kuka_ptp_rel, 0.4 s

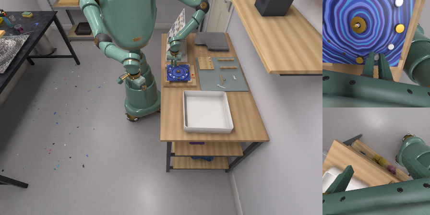R joints 65 3 -32 45 75 -127 -51, 598 -153 1058, 0 0 -100, -89 -45 0, 110. L joints 68 48 -118 113 71 -67 -113, 294 231 868, -1 0 -100, -53 -85 1, 11. Torso joints 471. Base. Camera 1249 -270 1797, -54 22 -82, 39 92 -2

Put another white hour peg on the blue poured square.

L: PTP_REL {A1 -0.09, A2 -0.09, A3 0.00, A4 -0.21, A5 0.02, A6 0.12, A7 -0.15}
L: GRIP(25.7)
